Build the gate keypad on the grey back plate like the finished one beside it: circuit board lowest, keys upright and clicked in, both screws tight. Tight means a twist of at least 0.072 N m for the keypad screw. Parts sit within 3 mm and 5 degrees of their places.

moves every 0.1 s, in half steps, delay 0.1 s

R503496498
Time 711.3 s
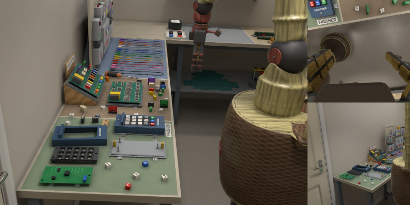C526 R557632626500600499512501599132e588486562

B500498500
B502491500
B504482500
B506472500
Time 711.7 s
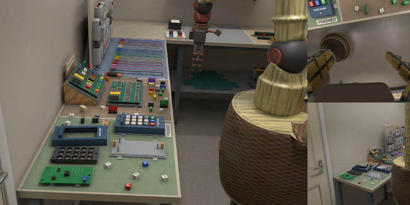C526 R557631627500600500512500599132e588486563

B507463500
R501500504 B509455500
B510448500
B512442500
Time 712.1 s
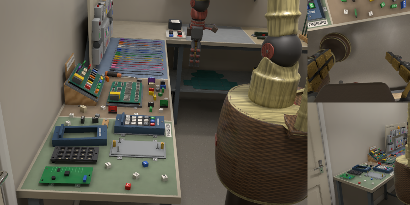C526 R555632643500600499512501599132e587486578

B513437501
B514434501
B513432500
B513432500
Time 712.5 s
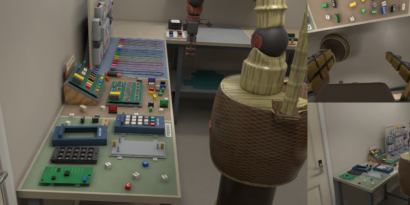C526 R553632669500600499512501599132e585486602

B513433500
B513435501
B513438500
B512443500
